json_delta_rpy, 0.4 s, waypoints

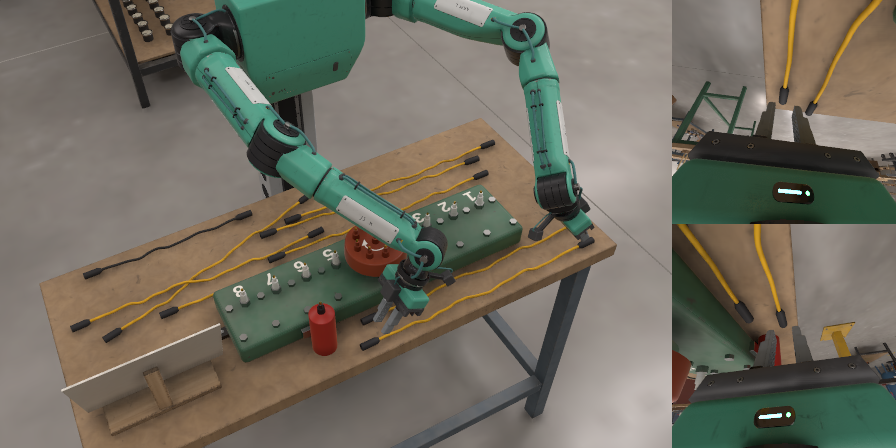R 761 -128 70, 1 -49 -87, 100 1 1, 25. L 748 408 66, 2 51 -86, -100 5 1, 25. Base. Camera 1542 -560 1320, -63 27 -72, 44 90 -5

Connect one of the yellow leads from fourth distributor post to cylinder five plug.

{"right": {"position": {"x": -4.1, "y": -25.3, "z": -55.0}, "rotation": {"roll": -0.2, "pitch": -0.4, "yaw": -0.5}}, "left": {"position": {"x": 2.2, "y": 24.3, "z": -53.9}, "rotation": {"roll": -0.1, "pitch": 0.2, "yaw": 3.3}}, "base": {"forward": -0.1, "left": 0.0, "turn_left": 0.0}}
